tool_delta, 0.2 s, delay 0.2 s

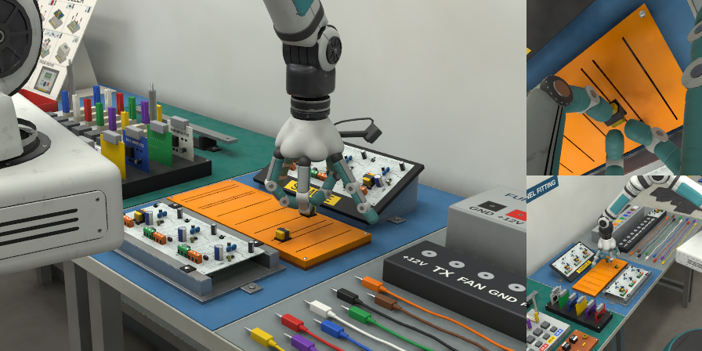R 74 450 1129, 1 100 0, -74 1 -68, 18, tips 0 -17 133, 102 -33 138, 10 14 133, -10 14 133, -102 -33 138. Base. Camera 488, 0 33 94, 100 -1 0

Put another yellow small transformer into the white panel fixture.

R497590487499501499485t500503498i504499497m499499499r502497498l500500500
